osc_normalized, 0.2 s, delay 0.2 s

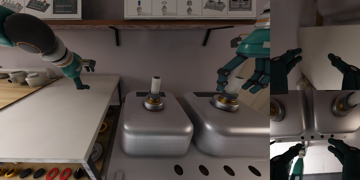R 441 -309 141, 0 -1 -100, -2 -100 1, 70, tips 0 -44 146, 12 43 147, -12 43 147. L 589 216 109, 71 0 -71, -71 1 -71, 70, tips 0 44 145, 12 -43 147, -12 -43 147. Base. Head 0 30. Camera 198 -1 269, 87 0 -50, 0 -100 0

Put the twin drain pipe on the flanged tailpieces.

[0.000, 0.000, 0.000, 0.000, 0.000, 0.000, -0.11, 0.000, 0.000, 0.000, 0.000, 0.000, 0.000, 0.000, 0.000, 0.000, 0.000, 0.000, 0.000, 0.000, 0.000, 0.000, -0.11, 0.000, 0.000, 0.000, 0.000, 0.000, 0.000, 0.000, 0.000, 0.000, 0.005, 0.209, 0.001, 0.000, 0.000]
